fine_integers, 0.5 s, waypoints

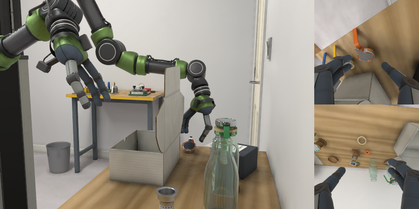R 436 -317 269, 45 0 -89, -16 98 -8, 99, tips 0 -59 145, 12 58 147, -12 58 147. L 576 210 73, -25 -6 -97, 82 -54 -18, 69, tips 0 43 146, 12 -42 147, -12 -42 147. Base. Camera 736 -912 362, -26 95 -16, 97 26 0
43630,-31744,26891,-2354,26652,-547,9914,0,-5864,14545,1152,5759,14668,-1152,5760,14667,57592,20966,7298,-26710,-14610,3860,6854,0,4329,14552,1151,-4235,14653,-1152,-4235,14653,0,0,0

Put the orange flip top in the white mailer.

43634,-31742,26896,-2238,26658,-442,9939,0,-5888,14541,1152,5768,14660,-1151,5768,14660,56567,20928,3037,-26670,-14700,3865,6703,0,4143,14552,1152,-4040,14649,-1152,-4040,14649,-23,30,0
